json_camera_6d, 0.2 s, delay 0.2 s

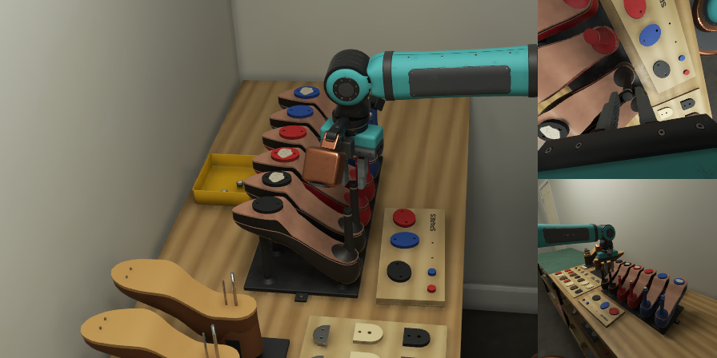R 164 2 1744, 8 83 55, 89 18 -41, 26. Base. Camera 1174, -8 -83 -55
{"arm": {"position": [0.164, 0.002, 1.744], "rotation": [0.444, -0.526, 0.726, 0.892, 0.183, -0.413], "gripper": 0.026}, "base": [0.000, 0.000, 0.000]}

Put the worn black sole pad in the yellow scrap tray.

{"arm": {"position": [0.148, -0.016, 1.735], "rotation": [0.420, -0.531, 0.736, 0.903, 0.169, -0.394], "gripper": 0.026}, "base": [0.000, 0.000, 0.000]}
